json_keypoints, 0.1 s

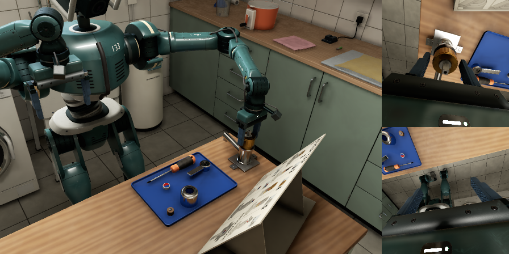R 351 -207 366, 0 0 -100, 0 -100 0, 110. L 499 361 114, 1 -2 -100, 3 -100 2, 66. Base. Camera 1101 -419 821, -63 53 -57, 62 78 5
{"right": {"points": [351.1, -207.0, 486.2, 351.2, -141.9, 366.3, 351.1, -271.9, 366.1]}, "left": {"points": [498.2, 363.2, 233.7, 500.3, 318.1, 114.4, 497.8, 404.6, 113.1]}, "base": [0.0, 0.0, 0.000]}

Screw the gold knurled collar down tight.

{"right": {"points": [351.0, -207.0, 486.1, 351.1, -141.9, 366.2, 351.0, -271.9, 366.1]}, "left": {"points": [498.3, 363.4, 233.5, 521.2, 324.4, 114.2, 477.1, 398.7, 112.8]}}
